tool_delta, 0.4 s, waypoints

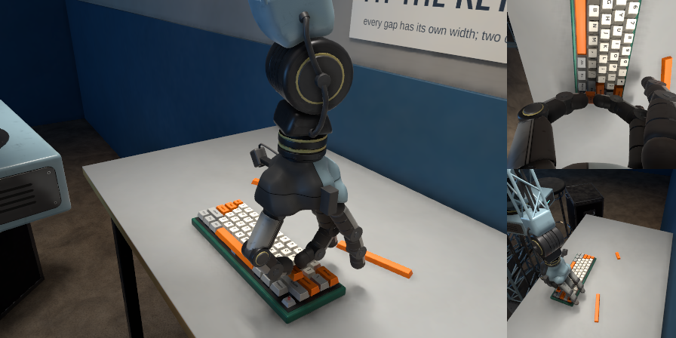R 61 376 480, 0 100 1, 85 0 52, 7, tips 0 -18 158, 30 95 176, 0 13 161, -30 95 176. Camera 437, 0 42 91, 100 -1 0

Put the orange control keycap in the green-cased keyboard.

R483483512500500497494t500505497i500500500m500492496r500500500
